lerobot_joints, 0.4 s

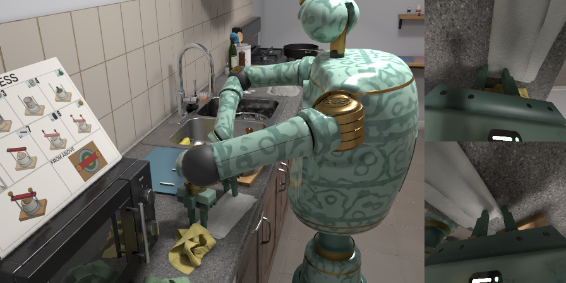R joints 87 19 -116 105 107 -86 60, 345 -90 15, -10 -14 -99, 80 -59 0, 30. L joints 84 28 -110 101 99 -81 -12, 410 119 14, 0 1 -100, -93 37 1, 31. Torso joints 429. Base. Camera 128 1126 726, 20 -90 -39, -98 -21 -4
{"right_j1.pos": 87.1, "right_j2.pos": 19.1, "right_j3.pos": -116.3, "right_j4.pos": 105.3, "right_j5.pos": 106.9, "right_j6.pos": -86.1, "right_j7.pos": 60.0, "right_grip.pos": 27, "left_j1.pos": 83.8, "left_j2.pos": 28.5, "left_j3.pos": -110.3, "left_j4.pos": 100.9, "left_j5.pos": 99.2, "left_j6.pos": -80.9, "left_j7.pos": -12.0, "left_grip.pos": 28, "t1.pos": 429.4, "forward.pos": 0.0, "left.pos": 0.0, "turn_left.pos": 0.0}

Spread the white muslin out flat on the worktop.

{"right_j1.pos": 86.9, "right_j2.pos": 19.1, "right_j3.pos": -116.4, "right_j4.pos": 105.1, "right_j5.pos": 106.6, "right_j6.pos": -86.0, "right_j7.pos": 59.9, "right_grip.pos": 23, "left_j1.pos": 83.5, "left_j2.pos": 28.4, "left_j3.pos": -110.3, "left_j4.pos": 100.7, "left_j5.pos": 98.9, "left_j6.pos": -80.8, "left_j7.pos": -12.6, "left_grip.pos": 23, "t1.pos": 429.0, "forward.pos": 0.0, "left.pos": -0.1, "turn_left.pos": 0.0}
